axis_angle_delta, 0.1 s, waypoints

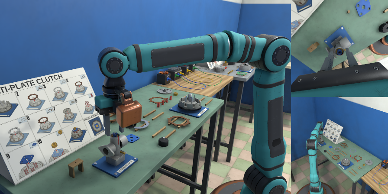R 643 335 129, -1 0 -100, -69 -72 0, 38. Camera 379 972 494, 23 -91 -34, -97 -26 2

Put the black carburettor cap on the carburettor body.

position: -3.0 -3.9 1.2; rotation: -0.61 -0.54 -0.58 0.6; gripper: 6.2
